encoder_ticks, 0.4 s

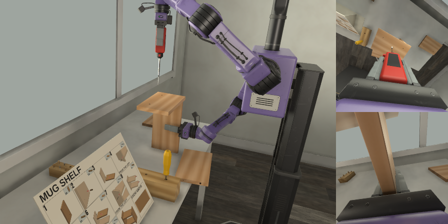R joints 15 13 107 88 -100 85 74, 480 13 902, 100 -3 0, -3 -100 1, 22. L joints 131 21 75 69 78 131 15, 521 103 1330, -1 -1 -100, 27 -96 1, 46. Torso joints 845. Base. Camera 104 1284 1458, 27 -90 -34, -95 -31 7
2216,2197,3261,3055,910,3019,2895,22,3539,2287,2900,2832,2937,3543,2221,46,845,0,0,2048

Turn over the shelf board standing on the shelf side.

2215,2197,3257,3051,901,3022,2906,0,3475,2164,2947,2784,2946,3482,2334,36,845,0,0,2048
